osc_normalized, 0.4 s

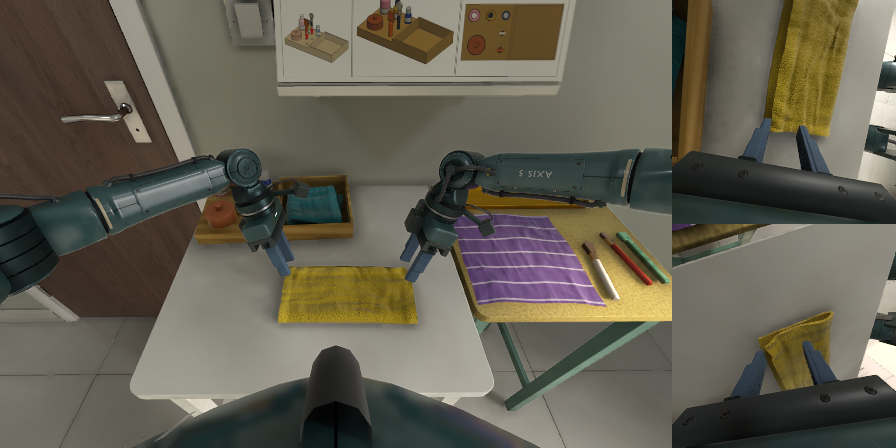R 472 -145 51, -23 31 -92, -97 3 25, 51. L 481 100 47, -26 -31 -91, -96 4 26, 36. Base. Head 0 46. Camera 110 0 539, 70 0 -72, 0 -100 0

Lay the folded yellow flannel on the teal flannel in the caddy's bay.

[-0.004, 0.051, 0.116, -0.134, -0.182, 0.254, -0.16, -0.103, 0.295, 0.260, -0.063, -0.185, 0.015, 0.34, 0.000, 0.000, 0.000, 0.000, 0.000]
